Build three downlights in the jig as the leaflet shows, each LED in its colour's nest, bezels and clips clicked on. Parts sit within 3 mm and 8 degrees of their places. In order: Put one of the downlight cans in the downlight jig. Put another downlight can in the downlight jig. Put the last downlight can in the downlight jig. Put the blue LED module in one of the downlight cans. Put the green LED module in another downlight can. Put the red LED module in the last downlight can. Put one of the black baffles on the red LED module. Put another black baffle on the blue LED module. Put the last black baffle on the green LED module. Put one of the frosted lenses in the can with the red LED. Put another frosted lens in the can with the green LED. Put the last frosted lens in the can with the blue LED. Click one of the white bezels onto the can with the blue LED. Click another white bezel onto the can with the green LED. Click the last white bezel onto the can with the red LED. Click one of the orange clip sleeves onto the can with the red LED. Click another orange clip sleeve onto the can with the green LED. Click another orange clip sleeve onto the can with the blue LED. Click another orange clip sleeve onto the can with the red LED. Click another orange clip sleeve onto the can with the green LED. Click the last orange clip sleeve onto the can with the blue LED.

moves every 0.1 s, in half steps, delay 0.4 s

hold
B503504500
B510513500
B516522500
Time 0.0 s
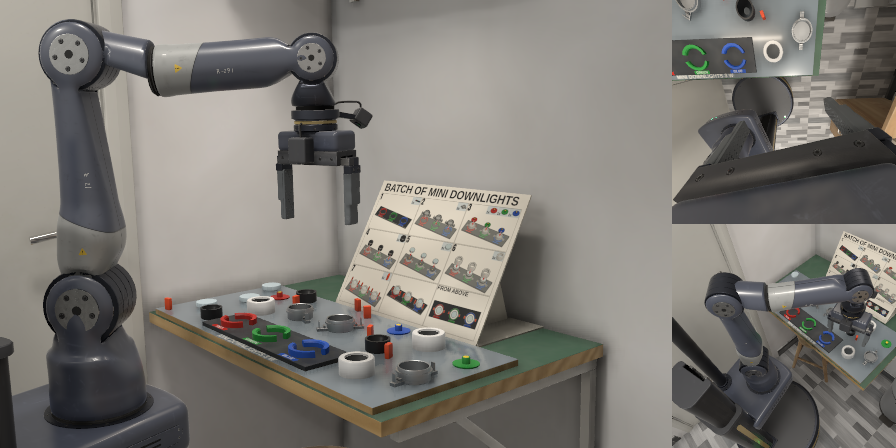C509 R497545533500600500579500439110e413483537

B517524500
B511515500
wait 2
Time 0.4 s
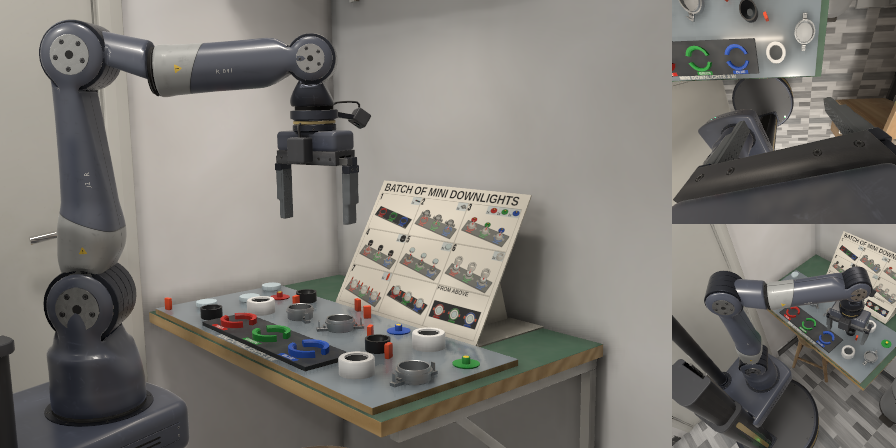C509 R496545538500600500579500439110e412483543

hold
hold
hold
hold
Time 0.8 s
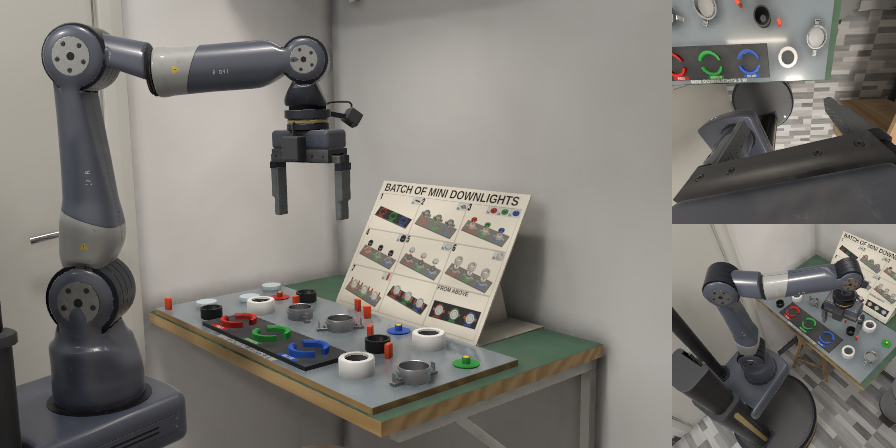C509 R494545543500600500579500439110e410483547

R525500500500502500464
R554502498500504500500
R584516496500508500500
R600530496500510500500
R602550497500512500500
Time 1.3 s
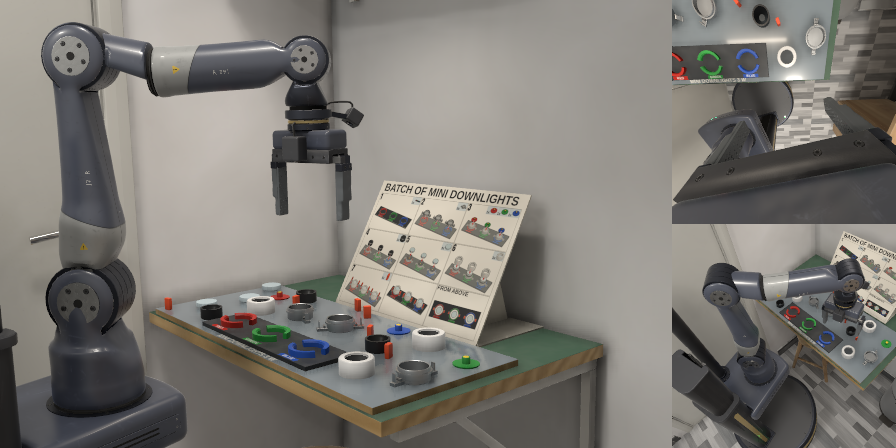C509 R495545543500600500579500439110e412483547

R592570498500512500500
R572588498500512500500
R557602497501514498500
R540610497499514497500
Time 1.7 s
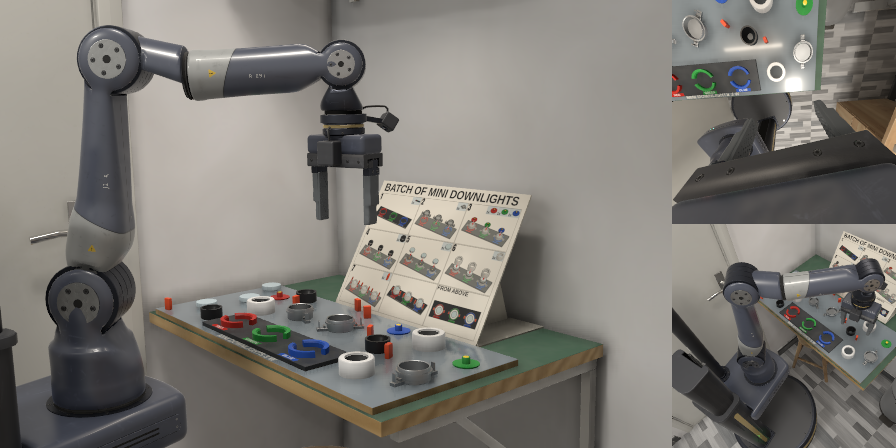C509 R513550542500600500575500434075e432487546

R528614499499512497500
R518616501500512500500
R509606500500510500500
R503586499500508500500
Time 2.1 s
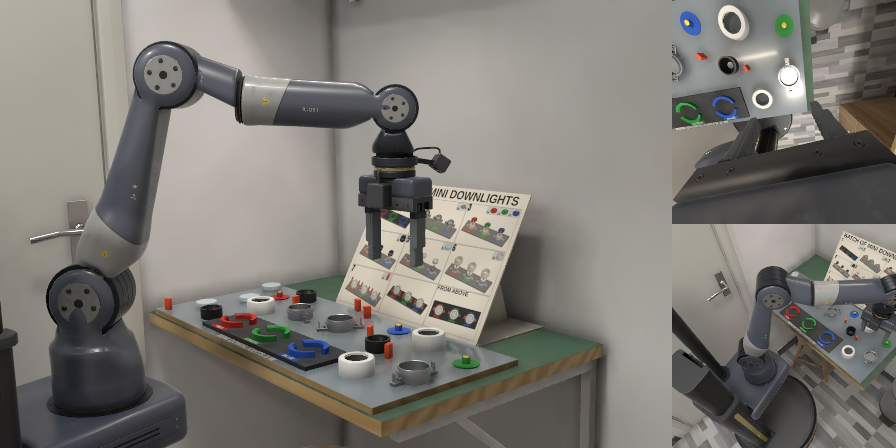C509 R529569542500600500568501427074e448493546

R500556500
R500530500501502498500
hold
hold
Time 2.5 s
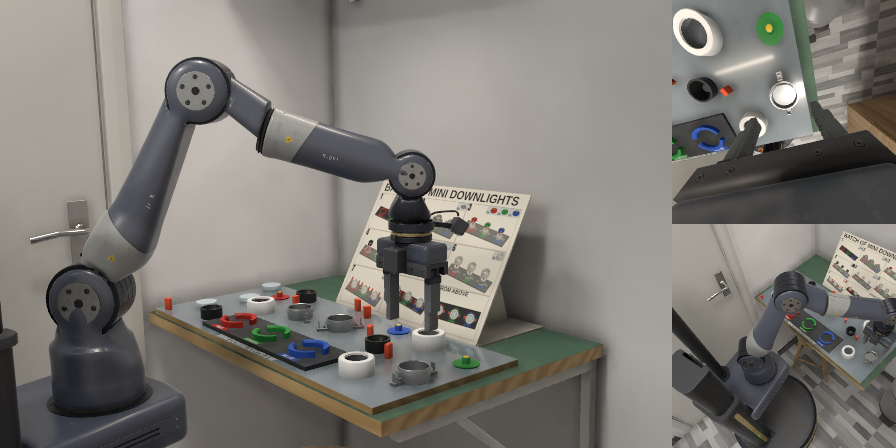C509 R532593542499600500562500422074e457499545

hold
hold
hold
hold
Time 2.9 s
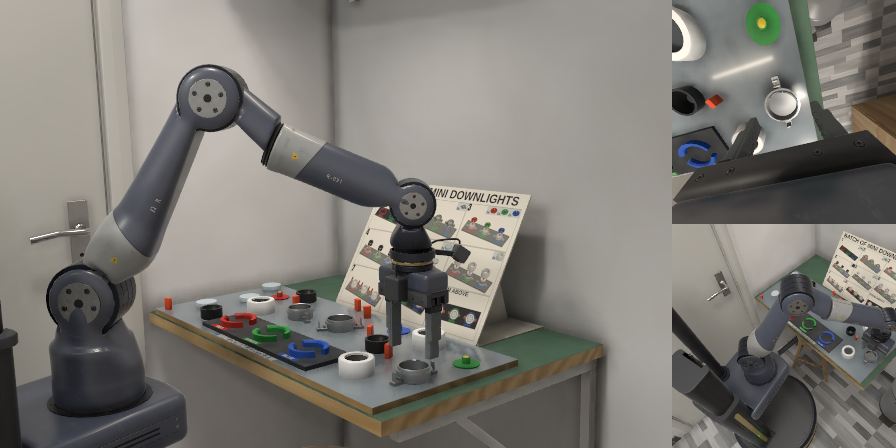C509 R533599542500600500561500421074e459500545

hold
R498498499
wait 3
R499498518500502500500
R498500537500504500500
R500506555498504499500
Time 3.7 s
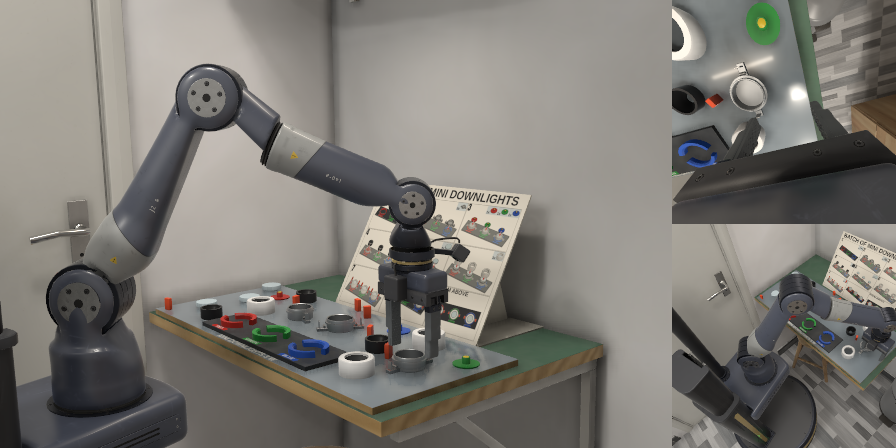C509 R532599542500600500561500421074e459500545

R499512559498506499500
R499524552500506500500
R498532533
R499534513500502500500
R498530504
